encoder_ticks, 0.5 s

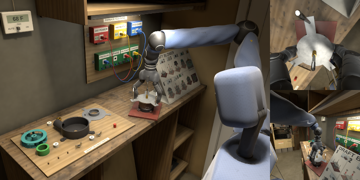R joints 152 45 -135 115 -76 37 -57, 647 -336 74, 3 1 -100, -90 -43 -3, 93, tips 0 -64 176, 15 51 178, -15 53 178. Torso joints 359. Base. Camera -30 583 654, 58 -70 -42, -76 -65 4
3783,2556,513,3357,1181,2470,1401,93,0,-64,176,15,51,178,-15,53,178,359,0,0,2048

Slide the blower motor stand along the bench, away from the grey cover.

3796,2556,515,3369,1162,2488,1395,78,0,-20,170,15,24,174,-15,22,174,360,0,0,2048
